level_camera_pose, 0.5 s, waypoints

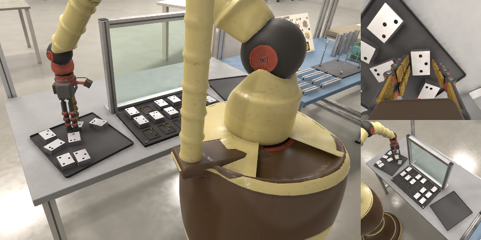R -399 607 926, 1 100 0, -7 0 100, 52. Base. Camera 648, 2 54 84, 100 -4 0
R400652481501600500493500600052 B500500500

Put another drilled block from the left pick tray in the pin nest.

R400653481501600500493500600031
